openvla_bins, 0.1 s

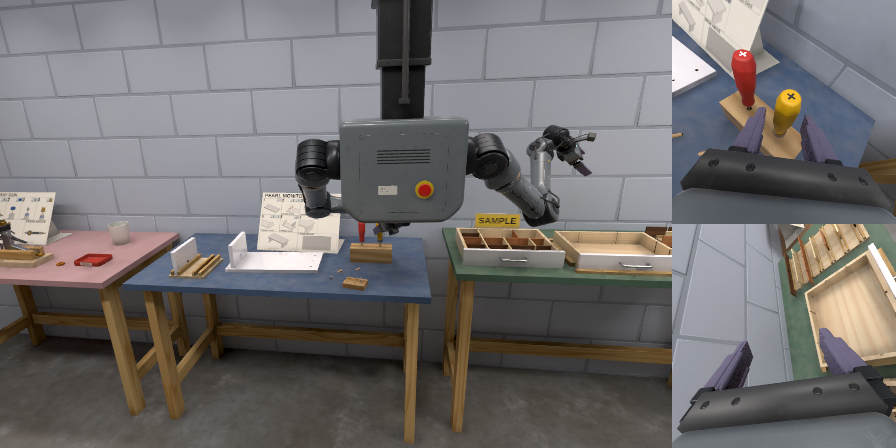R 973 -241 1528, 79 40 47, -9 83 -55, 94. L 204 25 1748, -32 28 90, 90 -22 39, 50. Base. Camera 748, -4 -95 -32

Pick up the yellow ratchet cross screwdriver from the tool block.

128 128 128 128 128 128 255 127 129 131 128 128 128 135 128 128 128
